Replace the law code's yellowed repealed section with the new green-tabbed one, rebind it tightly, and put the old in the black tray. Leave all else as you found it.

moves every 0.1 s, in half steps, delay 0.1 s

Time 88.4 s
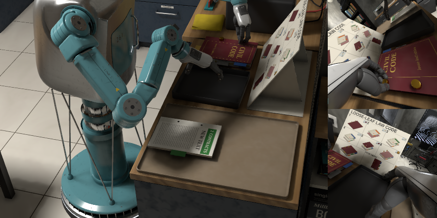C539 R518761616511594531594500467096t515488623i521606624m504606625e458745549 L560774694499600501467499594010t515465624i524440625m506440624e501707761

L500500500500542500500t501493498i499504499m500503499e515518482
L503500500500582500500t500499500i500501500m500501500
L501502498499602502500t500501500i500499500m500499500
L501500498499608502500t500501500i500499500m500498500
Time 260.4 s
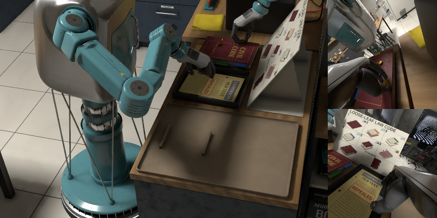C539 R516761616512594531594500465036t515511624i515582626m506543574e466726541 L561774692500600500594499533014t515467624i524438625m506438625e524712721

L497500503499388502500
L499500502497388500500t501499499e444496610
L499500502498388499500i500502500
L496500502498390499500t500501501m500502501
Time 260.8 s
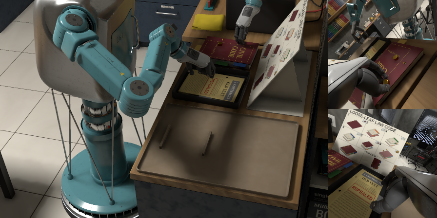C539 R516761616512594531594500465036t515511624i515582626m506543574e466725541 L561774693500600501539499592014t515467624i524438625m506438625e515712743

L497498500498396499500t500498500i499500500m500501500
L498498499498414499500t500492498i499502499m500503499
L500500500498484499500t501487495i499504498m500505497
L500500500497558500500t501488496
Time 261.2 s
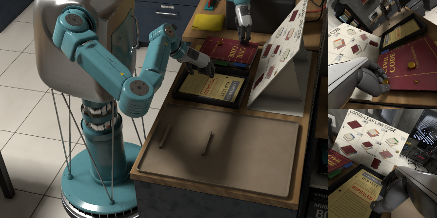C539 R516761616512594531594500465036t515511624i515582626m506543574e466725541 L561774693500600501475499597012t515466624i523439625m506439625e503709758

L501500498497598500500i499505499m500505498
L500500497497610500500
L500498497500612500500
L500500497500614500500e560498391
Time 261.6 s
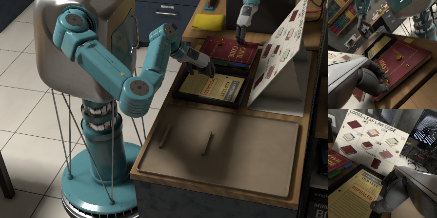C539 R516761616512594531594500465036t515511624i515582626m506543574e466725541 L561774693500600499543501590010t516465623i523439625m506440624e512713747

L500500497500614500500
L500498497503612500500
L498500499503612500500
L498500499503614500500e519486427
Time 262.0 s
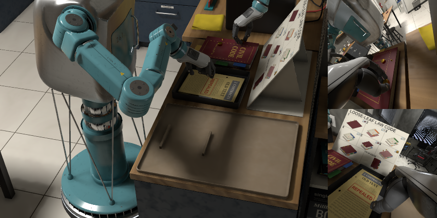C539 R516761616512594531594500465036t515511624i515582626m506543574e466725541 L561774693500600499595500530010t516465623i523439625m506441624e522713725

L498498499503614500500
L498498499503606500500t500491498m500503499
L500500500500538500500t500496499i500502499m500501499
L500500503500452500500t500501500i500499500m500499500
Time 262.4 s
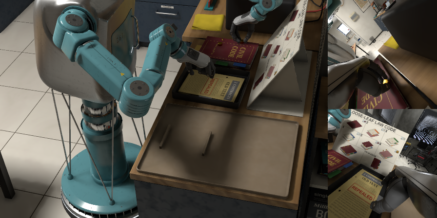C539 R516761616512594531594500465036t515511624i515582626m506543574e466726541 L561774692500600499591500458010t516465624i523439625m506441624e525711714

L500500503502404501500e496506517
L500500503502392501500
L500500503501390498500
L499502504500388500500
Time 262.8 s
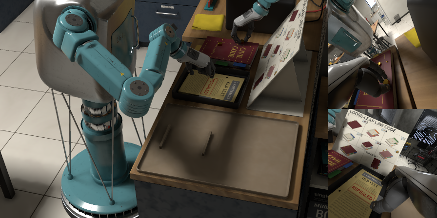C539 R516761616512594531594500465036t515511624i515582626m506543574e466725541 L561774692500600500597500524013t516467624i523438625m506439624e524712719

L499500502500388500500e460502607
L499500502500390500500
L497500500498390499500
L497500500498390499500t500502501m500500501e435486599
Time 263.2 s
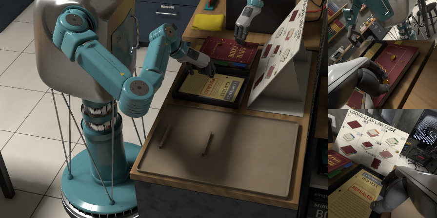C539 R516761616512594531594500465036t515511624i515582626m506543574e466725541 L561774693500600501549499587014t516467624i523437625m506439624e517713740

L497498500498394499500t500501500i501499500m500499500
L497498500498398499500t500495499i500502500m500502500
L497500500498446499500t501489497i500505499m500505498
L498500499498522499500t501487496i499506498m500506498
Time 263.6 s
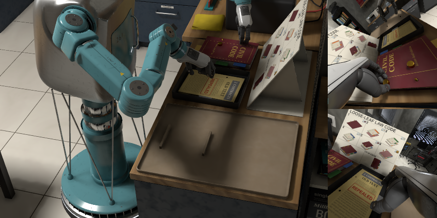C539 R516761616512594531594500465036t515511624i515582626m506543574e466725541 L561774693499600501477499597013t515466624i523438625m506439625e504710758

L501500498498578499500
L500500497497602500500i499506499m500506498
L500502497499612502500i499506499
L500502497500614500500t500490497
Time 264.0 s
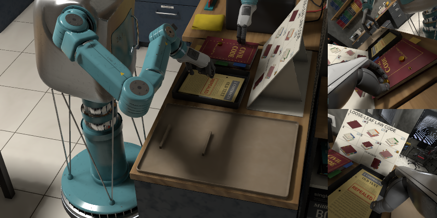C539 R516761617512594531594500465036t515511624i515582626m506543574e466725541 L561774693500600500531500595009t516464623i523439625m506441625e510713750

L500502497500612500500e557498391
L498502499501612498500
L498500499503614500500
L500502500503614500500
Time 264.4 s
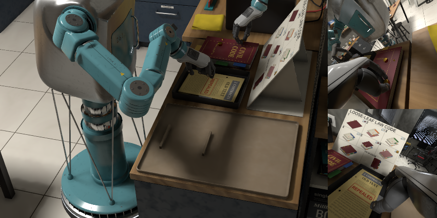C539 R516761616512594531594500465036t515511624i515582626m506543574e466726541 L561774693500600499591500542009t516465623i523440625m507441625e521713729

L500502500503612500500e515486432
L500502500503612500500
L500500500501600498500e507480485
L500502500500558500500
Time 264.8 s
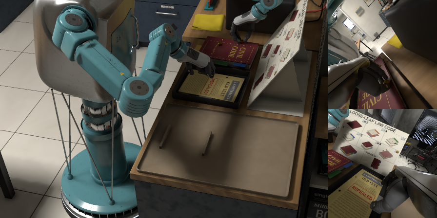C539 R516761616512594531594500465036t515511624i515582626m506543574e466725541 L561774692500600499593500462009t516465623i523440625m507441625e525711714

hold
hold
L502502501503454500500t499491497i500504498m499504498
L502502501503408500500t500496499i500502499m500502499
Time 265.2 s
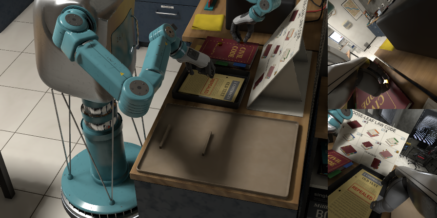C539 R516761616512594531594500465036t515511624i515582626m506543574e466725541 L561774692500600499587500451009t516464623i523440625m507441625e525709714

L500502503500390500500t501500500i500499500m500501500
L500502503500390500500t501501500m500499500e489506553
L500502503500388500500t501502500i499498500m500498500
L500502503500388500500
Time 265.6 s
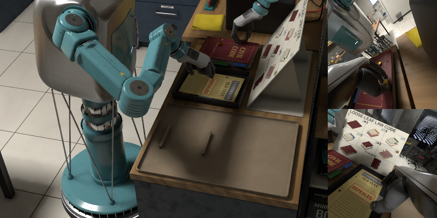C539 R516761616512594531594500465036t515511624i515582626m506543574e466725541 L561774692500600500596500527013t515467624i524438625m506440625e524712719

L499500502500388500500
L499500502498388499500e448496611
L499498502498388499500
L496498502497388500500t499500501i501501500m500502500
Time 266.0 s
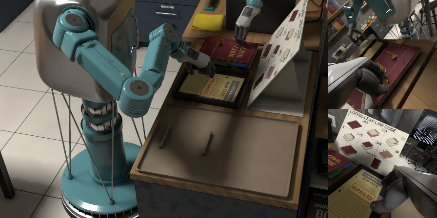C539 R516761616512594531594500465036t515511624i515582626m506543574e466725541 L561775693501600501546499589015t516467624i523437625m506438625e516713741

L497498500497394500500t499498501i501503500
L498500499498402499500i501504500m500500501
L500500500498460499500t500497499i499500500m500502499
L500498500497538500500t501492497i499502499m500505498
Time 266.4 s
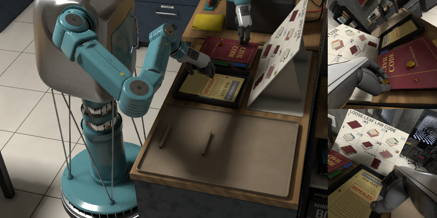C539 R516761616512594531594500465036t515511624i515582626m506543574e466725541 L561775693500600501476499597013t515467625i524439625m506438626e504710758

L503500500497588500500t502489496i499503499m500507497
L501500498497606500500i499505498
L500498497500612500500
L500498497500612500500t499489496i499507498m499507497e562502395
